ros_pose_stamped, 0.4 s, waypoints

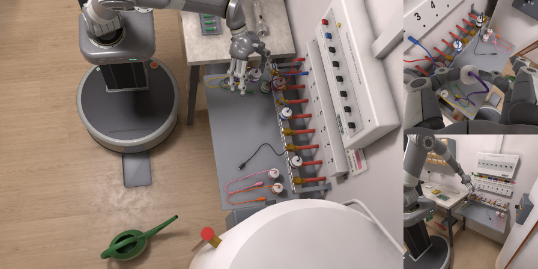R 330 546 302, 58 36 -73, 56 -83 3, 32, tips 0 -32 158, 30 95 177, 0 24 159, -30 94 176. Base. Camera 955 190 1597, -30 9 -95, 11 99 6
pose: {position: {x: 0.3299, y: 0.5459, z: 0.3023}, orientation: {x: -0.888, y: -0.276, z: -0.355, w: 0.093}}
gripper: {position: 0.0323}
thumb: {thumb_x: 0.0000, thumb_y: -0.0317, thumb_z: 0.1585}
index: {index_x: 0.0303, index_y: 0.0946, index_z: 0.1766}
middle: {middle_x: 0.0000, middle_y: 0.0239, middle_z: 0.1593}
ring: {ring_x: -0.0303, ring_y: 0.0939, ring_z: 0.1761}
base: {forward: 0.0000, left: 0.0000, turn_left: 0.000}

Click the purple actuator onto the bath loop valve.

pose: {position: {x: 0.3179, y: 0.5518, z: 0.3101}, orientation: {x: -0.888, y: -0.276, z: -0.355, w: 0.093}}
gripper: {position: 0.0176}
thumb: {thumb_x: 0.0000, thumb_y: -0.0103, thumb_z: 0.1479}
index: {index_x: 0.0303, index_y: 0.0952, index_z: 0.1762}
middle: {middle_x: 0.0000, middle_y: -0.0097, middle_z: 0.1397}
ring: {ring_x: -0.0303, ring_y: 0.0940, ring_z: 0.1760}
